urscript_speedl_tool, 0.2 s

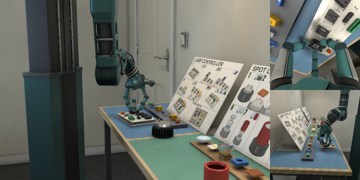R -1 334 1458, 0 100 -1, -91 0 -41, 37, tips 0 -27 153, 23 13 153, -23 14 152. Base. Camera 378, 0 17 99, 100 1 0

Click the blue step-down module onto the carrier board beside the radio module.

speedl(in_tool([0.000, 0.001, -0.021, 0.00, 0.00, 0.00]), a=5)
rq_move(192)
set_thumb([0.000, 0.000, 0.000])
set_index([0.000, 0.000, 0.000])
set_middle([0.000, 0.000, 0.000])
set_base([0.000, 0.000, 0.00])
